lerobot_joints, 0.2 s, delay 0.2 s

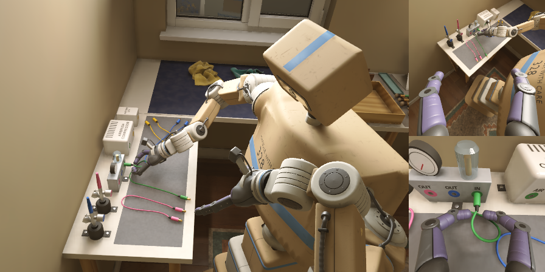R joints 12 59 -51 117 22 -61 154, 445 -402 26, 76 -23 -61, -29 -96 0, 19, tips 0 -18 130, 0 17 131. L joints 109 41 -41 142 -78 26 -114, 269 87 388, 24 -66 -71, -85 -50 18, 126, tips 0 75 146, 0 -74 147. Torso joints 484. Base. Camera 471 553 945, -24 -74 -63, -96 26 6
{"right_j1.pos": 11.8, "right_j2.pos": 59.1, "right_j3.pos": -51.3, "right_j4.pos": 116.8, "right_j5.pos": 21.6, "right_j6.pos": -60.9, "right_j7.pos": 154.3, "right_grip.pos": 15, "right_thumb_x.pos": 0.0, "right_thumb_y.pos": -17.8, "right_thumb_z.pos": 130.3, "right_index_x.pos": 0.0, "right_index_y.pos": 17.5, "right_index_z.pos": 130.8, "left_j1.pos": 108.9, "left_j2.pos": 41.0, "left_j3.pos": -41.3, "left_j4.pos": 141.7, "left_j5.pos": -78.1, "left_j6.pos": 25.9, "left_j7.pos": -114.3, "left_grip.pos": 100, "left_thumb_x.pos": 0.0, "left_thumb_y.pos": 74.6, "left_thumb_z.pos": 146.0, "left_index_x.pos": 0.0, "left_index_y.pos": -74.1, "left_index_z.pos": 146.5, "t1.pos": 484.2, "forward.pos": 0.0, "left.pos": 0.0, "turn_left.pos": 0.0}

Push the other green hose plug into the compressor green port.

{"right_j1.pos": 10.1, "right_j2.pos": 62.7, "right_j3.pos": -49.1, "right_j4.pos": 118.9, "right_j5.pos": 16.0, "right_j6.pos": -57.8, "right_j7.pos": 158.2, "right_grip.pos": 22, "right_thumb_x.pos": 0.0, "right_thumb_y.pos": -22.3, "right_thumb_z.pos": 130.3, "right_index_x.pos": 0.0, "right_index_y.pos": 22.1, "right_index_z.pos": 130.9, "left_j1.pos": 108.9, "left_j2.pos": 40.9, "left_j3.pos": -41.3, "left_j4.pos": 141.7, "left_j5.pos": -78.1, "left_j6.pos": 25.9, "left_j7.pos": -114.2, "left_grip.pos": 100, "left_thumb_x.pos": 0.0, "left_thumb_y.pos": 74.6, "left_thumb_z.pos": 146.0, "left_index_x.pos": 0.0, "left_index_y.pos": -74.1, "left_index_z.pos": 146.5, "t1.pos": 484.2, "forward.pos": 0.0, "left.pos": 0.0, "turn_left.pos": 0.0}
